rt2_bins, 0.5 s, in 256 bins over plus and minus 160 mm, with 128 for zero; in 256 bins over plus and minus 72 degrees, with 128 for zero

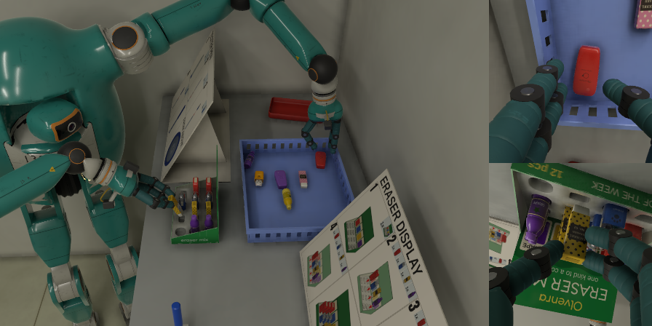R 331 212 79, 31 74 -59, -95 18 -27, 15, tips 0 -14 145, 12 20 146, -12 17 145. L 305 683 81, 8 15 -98, -50 -85 -18, 31, tips 0 37 144, 12 -14 157, -12 -10 156. Base. Camera 1104 35 862, -68 34 -65, 43 90 2

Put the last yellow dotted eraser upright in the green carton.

0 129 127 120 127 125 128 254 128 128 128 128 128 128 128 128 128 126 128 108 129 128 116 191 128 128 128 128 128 128 128 128 128 128 128 128
